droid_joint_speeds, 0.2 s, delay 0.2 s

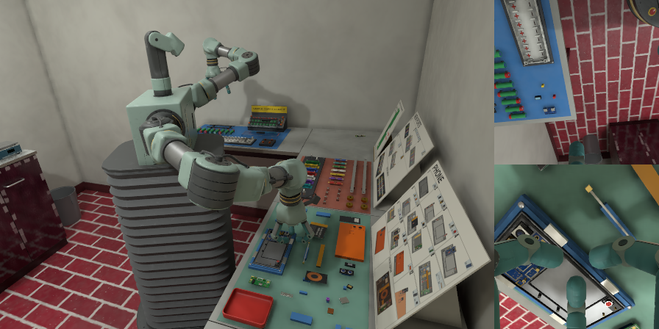R joints 95 65 -114 117 -119 78 -53, 417 -328 843, 5 8 -100, -11 -99 -9, 25, tips 0 -21 131, 18 10 131, -18 10 131. L joints 110 23 63 107 21 128 87, 164 588 1123, 0 0 -100, 0 -100 0, 142, tips 0 82 147, 71 -41 147, -71 -41 147. Torso joints 343. Base. Camera 281 -1075 1450, 2 91 -42, 100 -4 -6

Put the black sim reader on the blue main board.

[0.02, -0.17, -0.04, -0.91, 0.30, 0.08, 0.62, 0.88, 0.000, 0.013, -0.004, -0.009, -0.006, -0.007, 0.009, -0.006, -0.007, 0.00, 0.00, 0.00, 0.00, 0.00, 0.00, 0.00, 0.00, 0.000, 0.000, 0.000, 0.000, 0.000, 0.000, 0.000, 0.000, 0.000, 0.002, 0.000, 0.000, 0.00]
